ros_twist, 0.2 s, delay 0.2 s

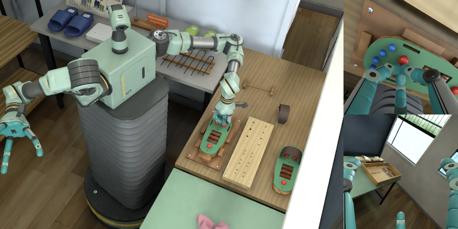R 208 -621 1342, 77 -63 -7, -64 -77 0, 142, tips 0 -82 147, 71 41 147, -71 41 147. L 420 266 896, -1 0 -100, 95 -32 -1, 0, tips 0 7 146, 7 -3 147, -6 -4 146. Base. Camera 965 -828 2268, -41 52 -75, 76 65 4

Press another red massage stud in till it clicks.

right_twist: {linear: {x: -0.006, y: -0.002, z: 0.000}, angular: {x: 0.00, y: 0.00, z: 0.00}}
right_gripper: {position: 0.142}
right_thumb: {thumb_x: 0.000, thumb_y: 0.000, thumb_z: 0.000}
right_index: {index_x: 0.000, index_y: 0.000, index_z: 0.000}
right_middle: {middle_x: 0.000, middle_y: 0.000, middle_z: 0.000}
left_twist: {linear: {x: 0.001, y: 0.002, z: -0.035}, angular: {x: 0.00, y: 0.00, z: 0.00}}
left_gripper: {position: 0.000}
left_thumb: {thumb_x: 0.000, thumb_y: -0.010, thumb_z: -0.005}
left_index: {index_x: -0.012, index_y: 0.010, index_z: -0.007}
left_middle: {middle_x: 0.006, middle_y: 0.006, middle_z: -0.008}
cmd_vel: {linear: {x: 0.000, y: 0.000}, angular: {z: 0.00}}
